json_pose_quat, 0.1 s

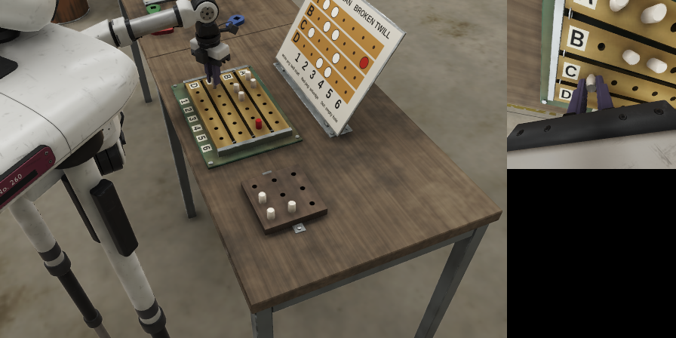R 743 63 920, -1 0 -100, -15 -99 0, 16. Base. Camera -183 -671 1722, 58 39 -71, 51 -86 -5
{"arm": {"position": [0.743, 0.063, 0.920], "rotation": [0.002, -0.997, 0.074, 0.003], "gripper": 0.016}, "base": [0.000, 0.000, 0.000]}

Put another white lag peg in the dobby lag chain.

{"arm": {"position": [0.743, 0.063, 0.906], "rotation": [0.002, -0.997, 0.073, 0.003], "gripper": 0.000}}
